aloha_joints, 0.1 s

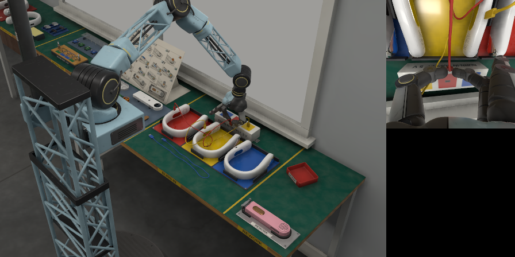R joints -19 74 -34 87 -114 -46 38, 766 -14 69, -3 15 -99, -3 99 15, 8, tips 0 -18 158, 30 105 172, 0 13 160, -30 95 176. Torso joints 697. Base. Camera -637 -1230 1489, 54 57 -62, 73 -68 0
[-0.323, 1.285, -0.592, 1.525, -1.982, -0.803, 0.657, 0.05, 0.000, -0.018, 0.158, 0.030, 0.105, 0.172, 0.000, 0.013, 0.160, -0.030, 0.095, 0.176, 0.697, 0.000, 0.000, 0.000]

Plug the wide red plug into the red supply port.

[-0.299, 1.253, -0.545, 1.579, -1.896, -0.720, 0.548, 0.00, 0.000, -0.010, 0.153, 0.030, 0.109, 0.169, 0.000, 0.000, 0.153, -0.030, 0.095, 0.176, 0.697, 0.000, 0.000, 0.000]
